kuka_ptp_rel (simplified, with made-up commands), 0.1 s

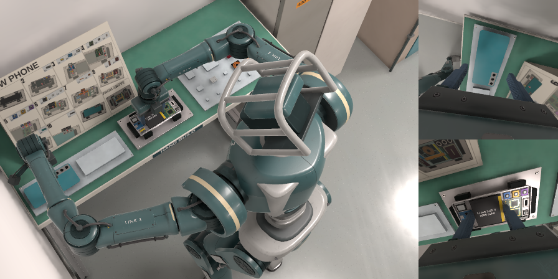R joints 82 3 -93 75 -97 85 -98, 464 52 38, 0 -1 -100, -16 -99 1, 63. L joints 86 61 -91 77 -91 85 -84, 509 432 76, 0 0 -100, 99 -16 0, 88. Torso joints 414. Base. Camera -268 618 1725, 29 -34 -90, -71 -70 4

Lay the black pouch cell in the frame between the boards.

R: GRIP(73.2)
